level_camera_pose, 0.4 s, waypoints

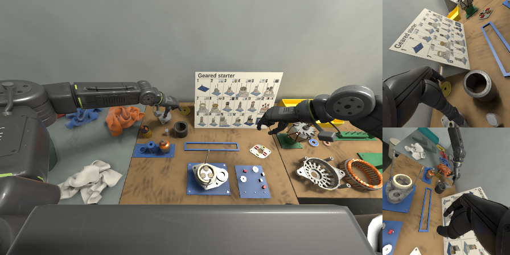R 263 382 244, 0 100 0, -86 0 51, 13, tips 12 21 105, 13 58 106, 6 36 62, -8 34 55, -18 33 50. L -93 500 424, -5 100 7, -85 -1 -53, 58, tips 12 10 103, 13 -84 105, 6 -37 62, -8 -34 55, -18 -33 50. Base. Head 0 56. Camera 625, 0 83 56, 100 0 0
R566595311500600500414500551013t500500500i500500500m500500500r500500500l500500500 L477625356495600507415499447058t500500500i500500500m500500500r500500500l500500500 B500500500 E500500

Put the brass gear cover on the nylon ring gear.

R566596311500600500414500551013l500500499 L489644385492598515413500451058i500497499r500501499 E500499
